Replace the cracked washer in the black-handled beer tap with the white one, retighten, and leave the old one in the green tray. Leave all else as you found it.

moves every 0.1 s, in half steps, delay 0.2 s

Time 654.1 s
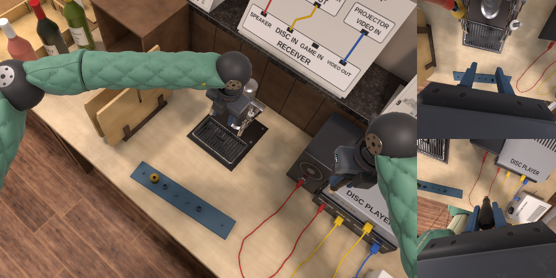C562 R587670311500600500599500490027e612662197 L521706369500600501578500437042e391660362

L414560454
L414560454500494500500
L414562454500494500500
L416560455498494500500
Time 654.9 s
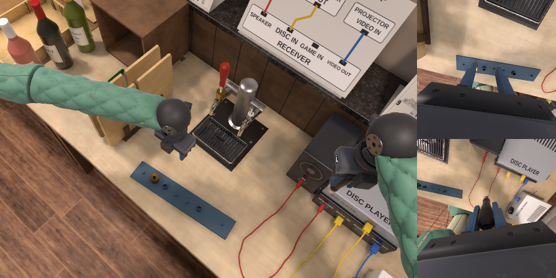C562 R587670311500600500599500490027e612662197 L486731351500600500583500444042e359670367

L446576470498496500500
L467568482
L485550492
L497526497
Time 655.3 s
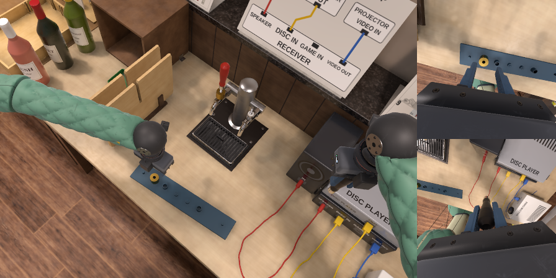C562 R587670311500600500599500490027e612662197 L473746344500600500584500446042e350676367

hold
hold
hold
L496496499
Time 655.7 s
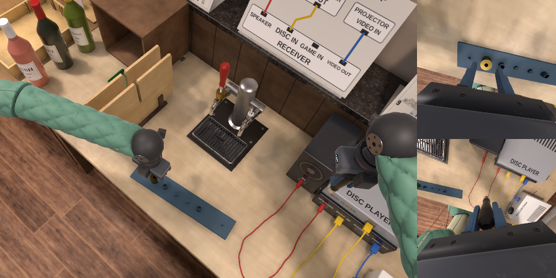C562 R587670311500600500599500490027e612662197 L473752344500600500584500446042e350679368

hold
hold
L498496500
hold
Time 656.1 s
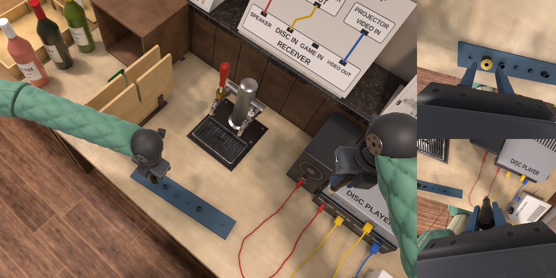C562 R587670311500600500599500490027e612662197 L473752344500600500584500446042e350679368

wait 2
L496512499
L496526499
L497538497
L499536498
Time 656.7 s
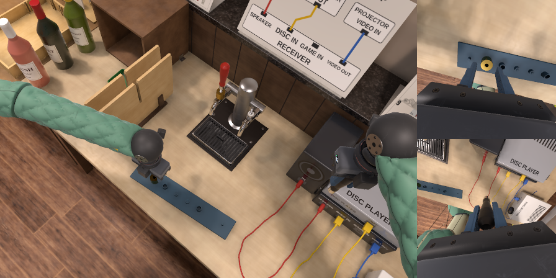C562 R587670311500600500599500490027e612662197 L472754344500600500584500446042e350680368

L499530498
L498522500
hold
hold
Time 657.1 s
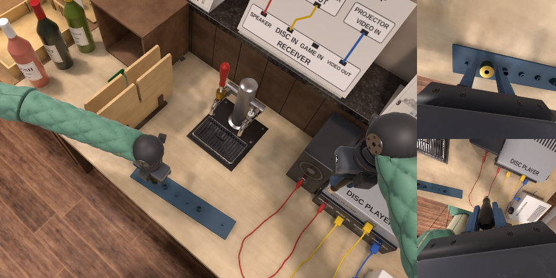C562 R587670311500600500599500490027e612662197 L473761344500600500584500446042e350684368

hold
L499498498
Le510496500
hold
L498496500500500500460
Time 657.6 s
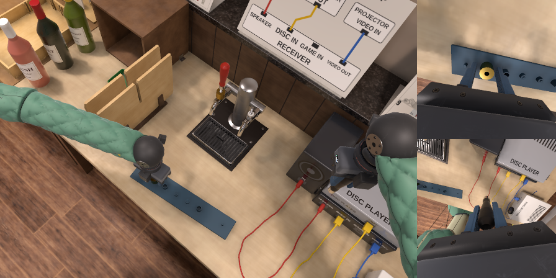C562 R587670311500600500599500490027e612662197 L473762344500600500584500446042e351684368

L496498499500500500460
L496498499500500500460
L497498497500500500472
hold
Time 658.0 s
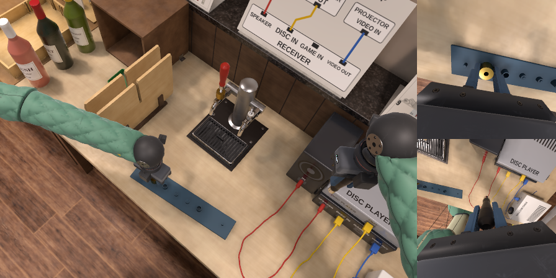C562 R587670311500600500599500490027e612662197 L473762344500600500584500446028e351683368

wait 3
L499484498
L499458498
L502432500500494500500
L505420503500484500500
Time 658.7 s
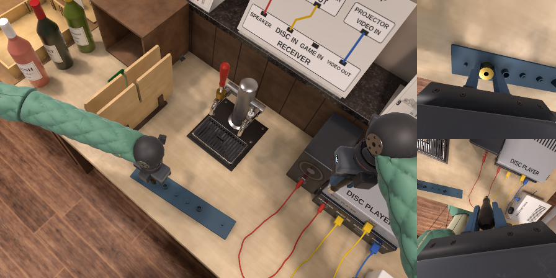C562 R587670311500600500599500490027e612662197 L473760343500600500584500446028e350681368

L517420508500460500500
L531426518500430500500e534458496
L544436523502406500500e550456496
L549446526502394500500e557460495
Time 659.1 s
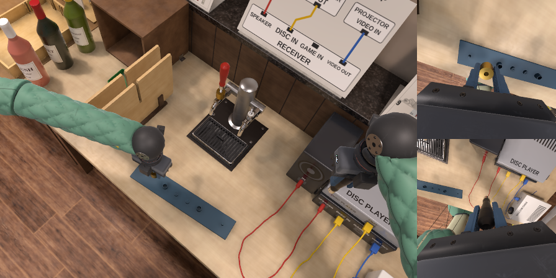C562 R587670311500600500599500490027e612662197 L475745345500600499593500464028e353673367

L552452525500390498500e555466495
L551452527500388498500e555466493
L551452527500388498500e556464491
L551450527500386500500e561460488
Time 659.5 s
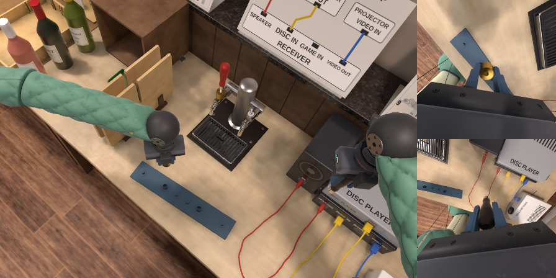C562 R587670311500600500599500490027e612662197 L484736350499600500596501528028e360666366

L551450527502386500500
L551452527502388500500
L551452527502388499500
L551452529500388498500e562458480
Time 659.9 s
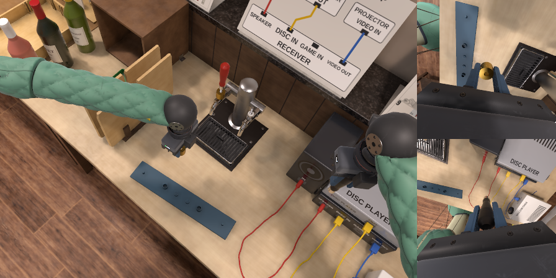C562 R587670311500600500599500490027e612662197 L495726356499600499548501588028e370656363

L551452527500386498500
L551452527502388500500
L550452525502388500500
L550452525500388500500
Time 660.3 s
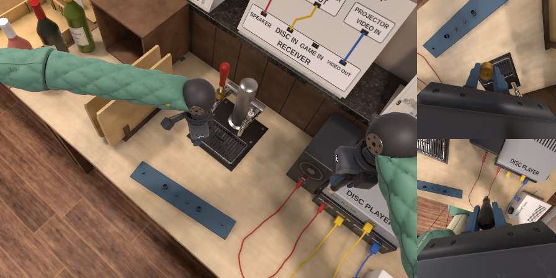C562 R587670311500600500599500490027e612662197 L507717362500600499470501595028e380646359

L551452527500388498500e572464466
L553452529502388499500
L553456529502388500500
L555462528502388500500
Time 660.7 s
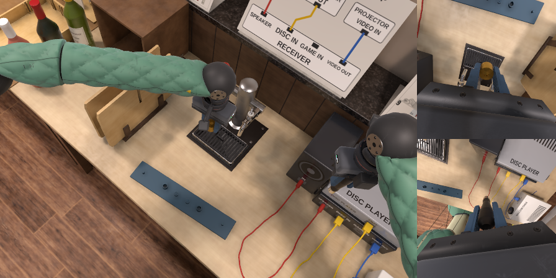C562 R587670311500600500599500490027e612662197 L519707368500600499407500536028e395635350

L560470531500386500500
L564478534502390499500
L567484537502388499500
L571490538502388500500
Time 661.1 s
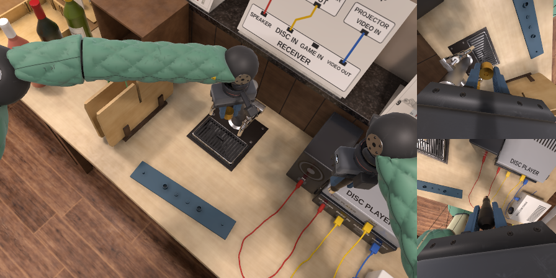C562 R587670311500600500599500490027e612662197 L530701374500600500405499468028e406631345

L564500532500402500500
L544514521500432498500
L522516512502460499500
hold
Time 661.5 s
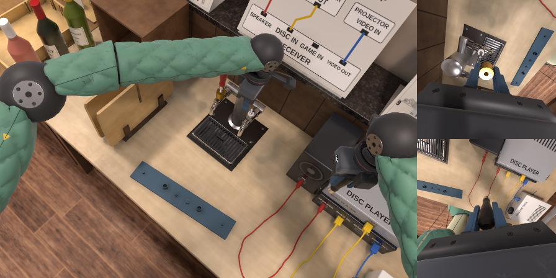C562 R587670311500600500599500490027e612662197 L544699381499600500453499412028e424633337

L496498499500496500500
hold
hold
L499512498
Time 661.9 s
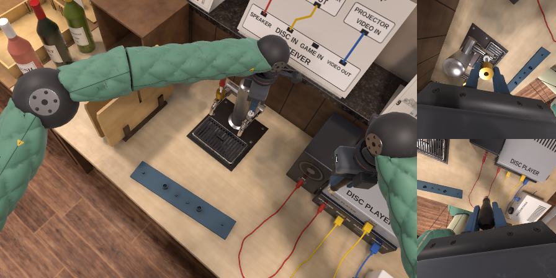C562 R587670311500600500599500490027e612661197 L547702383500600500470500405028e428635336

L499528498
L499538498e524532502
L496536499
L497530497
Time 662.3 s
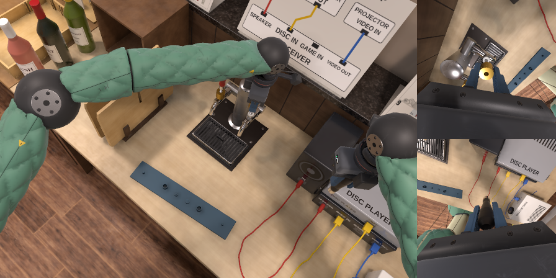C562 R587670311500600500599500490027e612661197 L548706383500600500470500405028e429637337

L497524497
L497524497
L496524499
L496518499
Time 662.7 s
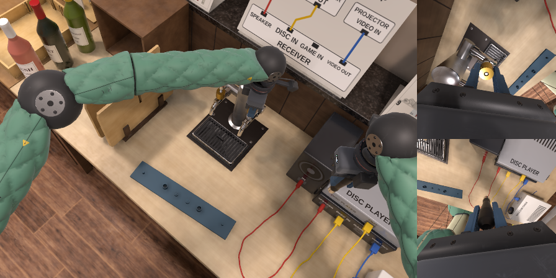C562 R587670311500600500599500490027e612661197 L548713383500600500470500405028e429638338

L496510499
L497504497
L497504497
L497504497
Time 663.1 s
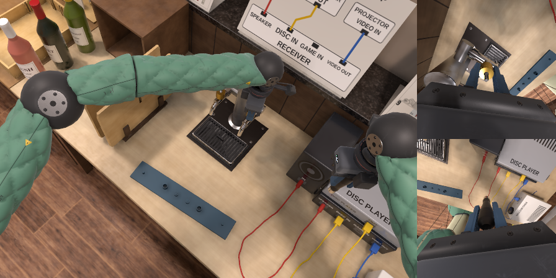C562 R587670311500600500599500490027e612661197 L548717383500600500470500405028e429640338

L496504499
hold
hold
L496500499500544500500
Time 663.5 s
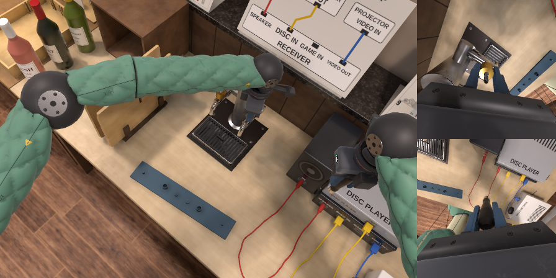C562 R587670311500600500599500490027e612661197 L548718383500600500470500405028e429640339

L496500499500588500500
L498500500500610500500
L498500500500614500500
L498500500498616500500
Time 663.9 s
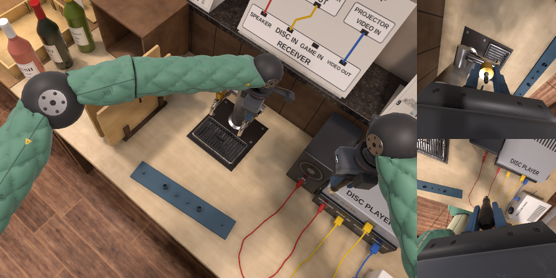C562 R587670311500600500599500490027e612661197 L548718383500600500436500423028e428643341

L498500500498616500500
L498500500498614500500
L498500500500616500500e517542508
L500500500500614498500
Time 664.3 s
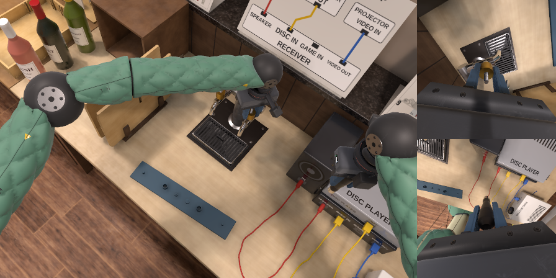C562 R587670311500600500599500490027e612661197 L548718383500600500400500493028e426649345

L500500500500616498500
L500500500500614500500
L500500500500614500500
L500500500500614498500
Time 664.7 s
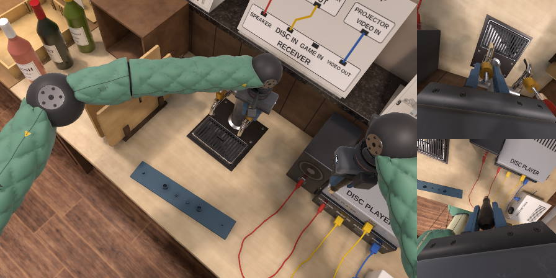C562 R587670311500600500599500490027e612661197 L547718383500600500426500567028e425654348

L500500500500616498500e518534502
L500500500498616500500
L500500498498616500500
L500500498500616500500
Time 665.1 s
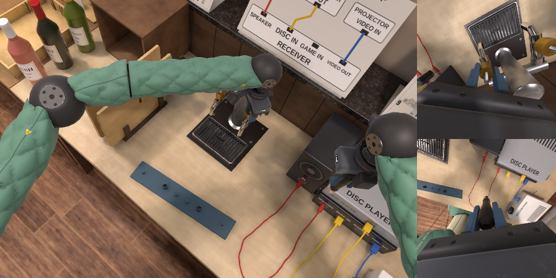C562 R587670311500600500599500490027e612662197 L547718383500600500496500600028e424658349

L500500498499614498500
L500500498498616500500
L500500498500616500500
L501500496500616500500
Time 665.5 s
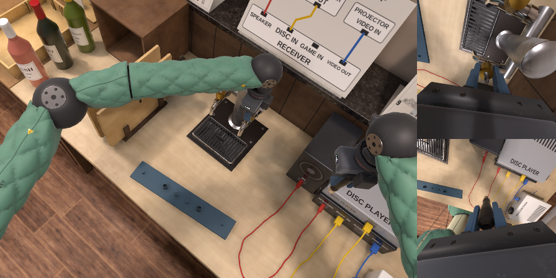C562 R587670311500600500599500490027e612662197 L547718383500600500569500572028e424662351

L501500496498618500500e520528495
L499500496498616500500
L499500496500614500500
L499500498500616500500
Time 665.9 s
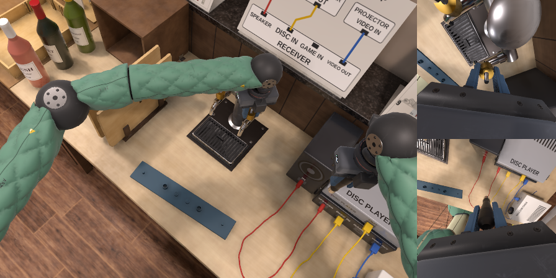C562 R587670311500600500599500490027e612662197 L548718383500600500600500500028e424665352

L499500498500610500500
L499500498500570500500
L499500498500530500500
hold
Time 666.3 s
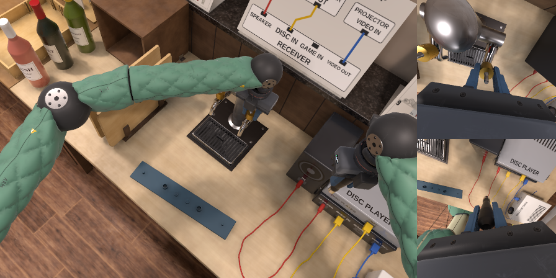C562 R587670311500600500599500490027e612662197 L548718383500600500572500430028e424668352

hold
L499500498500500500510
hold
hold
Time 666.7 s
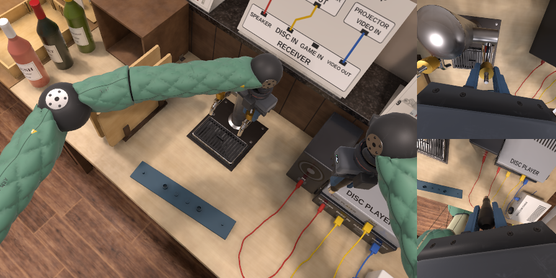C562 R587670311500600500599500490027e612661197 L548718383500600500568500427028e424668352

hold
L495496497500494500500
L495496497500456500500
L497496497500414500500
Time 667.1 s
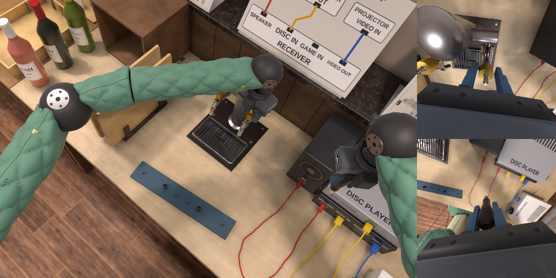C562 R587670311500600500599500490027e612661197 L548719383500600500568500427038e424668352

L499496498500390500500e524496485
L496496499500386500500
L496494499500386498500
L496496499500384498500
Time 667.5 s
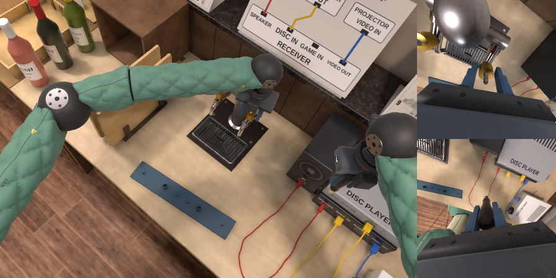C562 R587670311500600500599500490027e612662197 L548719383499600500597501477038e424666352

L497496497500386500500
L497496497500386500500
L499496498500386500500e524494485
L496496499500386500500
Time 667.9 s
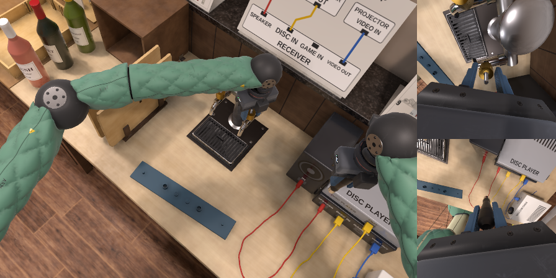C562 R587670311500600500599500490027e612662197 L548718383500600500584500555038e424663351

L496494499500388500500
L496496499500386500500
L496498499502388500500
L497496497502386500500
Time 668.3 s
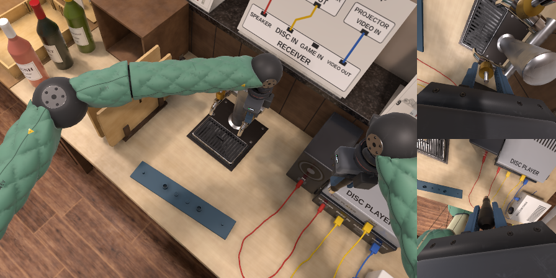C562 R587670311500600500599500490027e612661197 L548718383500600499528501596038e424660350

L497496497500384500500e525492483
L496496499500384500500
L496496499500384500500
L497494497500384500500
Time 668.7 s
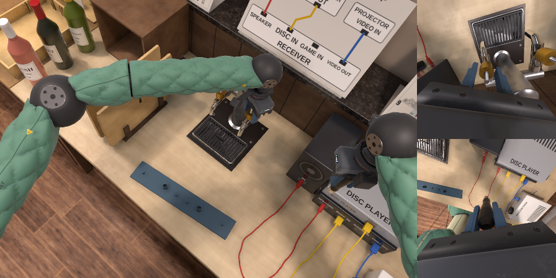C562 R587670311500600500599500490027e612661197 L548719383500600499442500582038e425654348

L497496497500386500500
L498496500502388500500
L498496500502386500500
L497496497500384500500e530492479
